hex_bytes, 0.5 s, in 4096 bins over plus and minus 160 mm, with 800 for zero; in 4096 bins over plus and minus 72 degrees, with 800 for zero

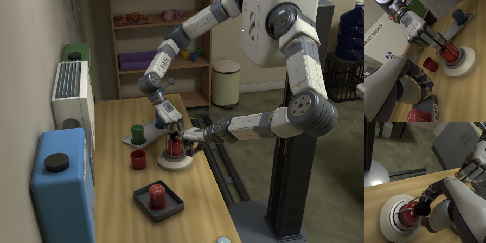R -47 855 1361, 0 100 2, 75 2 -66, 25, tips 14 26 124, 25 65 125, 7 66 125, -9 40 60, -21 40 54. L 14 840 1206, -30 95 10, 67 29 -68, 0, tips 15 -41 124, 24 -50 125, 7 -50 125, -10 -41 60, -21 -41 54. Base. Camera 1754, -1 51 86, 100 2 0

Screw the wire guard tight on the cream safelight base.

8088078047F7810E22E628008008008008008008008008007F580A7EA7FA81B7D1800800800800800800FFF800800800800800800800800800800800800800800800800800800
